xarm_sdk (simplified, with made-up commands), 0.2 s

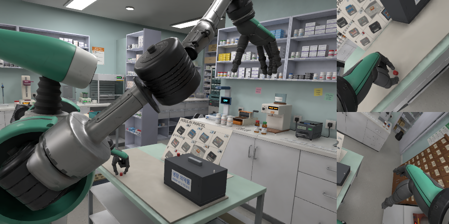R 569 -134 556, -1 0 -100, 100 0 -1, 96, tips 15 -12 123, 21 106 124, 4 106 125, -13 107 122, -28 104 102. L 312 463 28, -1 0 -100, -100 0 1, 13, tips 15 -27 124, 15 -67 125, 6 -43 74, -10 -40 66, -21 -40 60. Base. Camera 96 -665 523, 38 91 -15, 93 -38 4
right.set_servo_cartesian([568.9, -134.4, 555.7, -179.7, 0.0, 90.1])
right.set_gripper_position(850)
right.move_thumb(15.0, -12.0, 123.1)
right.move_index(21.1, 105.6, 124.2)
right.move_middle(4.0, 106.3, 125.3)
right.move_ring(-12.5, 106.7, 121.6)
right.move_little(-28.1, 104.4, 102.2)
left.set_servo_cartesian([312.3, 463.3, 28.3, 179.6, -0.2, -89.8])
left.set_gripper_position(115)
left.move_thumb(14.7, -26.9, 124.4)
left.move_index(15.2, -66.6, 125.1)
left.move_middle(6.2, -43.2, 74.4)
left.move_ring(-9.6, -39.9, 65.7)
left.move_little(-21.2, -39.5, 59.7)
base.move(0.0, 0.0, 0.0)

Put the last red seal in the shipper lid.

right.set_servo_cartesian([568.2, -135.1, 556.1, -179.7, 0.0, 90.1])
left.set_servo_cartesian([312.5, 462.9, 26.7, 179.7, -0.2, -89.8])
left.set_gripper_position(120)
left.move_thumb(14.8, -26.4, 124.3)
left.move_index(15.0, -66.9, 125.1)
left.move_middle(6.4, -43.1, 74.0)
left.move_ring(-9.6, -40.2, 65.4)
left.move_little(-21.0, -39.5, 59.9)
